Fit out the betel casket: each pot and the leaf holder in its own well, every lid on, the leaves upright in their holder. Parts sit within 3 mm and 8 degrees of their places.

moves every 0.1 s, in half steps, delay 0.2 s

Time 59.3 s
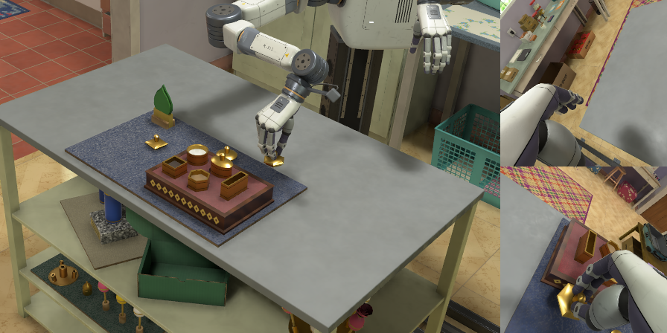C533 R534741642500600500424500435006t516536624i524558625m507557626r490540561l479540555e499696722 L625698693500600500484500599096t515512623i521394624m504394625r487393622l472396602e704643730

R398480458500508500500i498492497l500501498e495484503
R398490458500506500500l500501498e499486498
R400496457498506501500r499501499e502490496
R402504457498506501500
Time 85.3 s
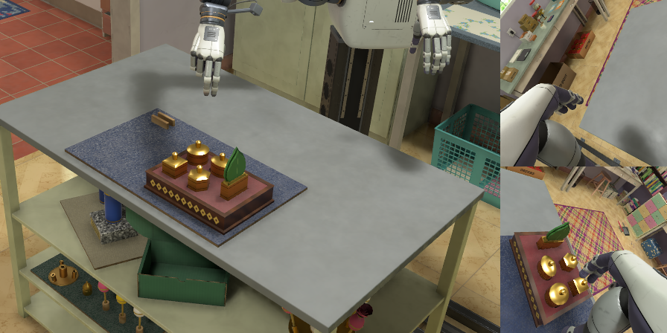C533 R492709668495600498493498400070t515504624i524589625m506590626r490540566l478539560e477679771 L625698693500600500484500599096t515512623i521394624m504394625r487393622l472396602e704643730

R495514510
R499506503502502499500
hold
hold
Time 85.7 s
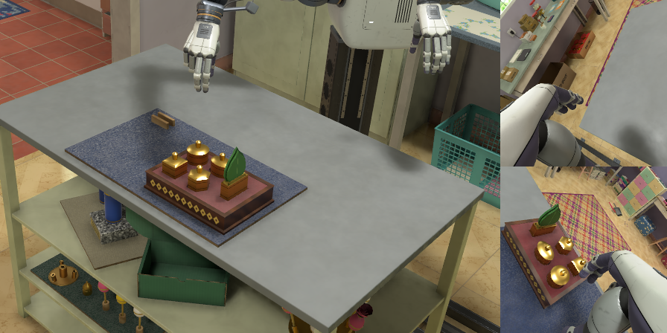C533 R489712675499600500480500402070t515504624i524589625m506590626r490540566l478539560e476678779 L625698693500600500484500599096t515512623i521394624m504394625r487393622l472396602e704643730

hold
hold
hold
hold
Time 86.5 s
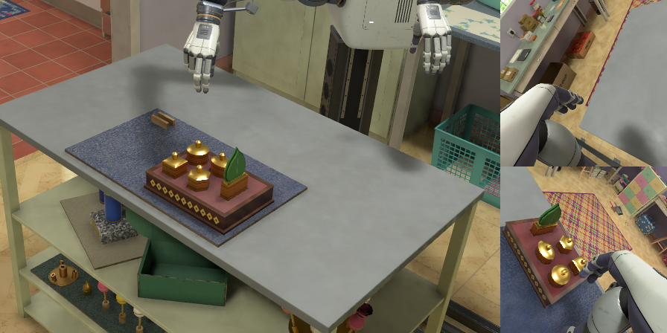C533 R490712675500600500480500402070t515504624i524589625m506590626r490540566l478539560e476678779 L625698693500600500484500599096t515512623i521394624m504394625r487393622l472396602e704643730

done
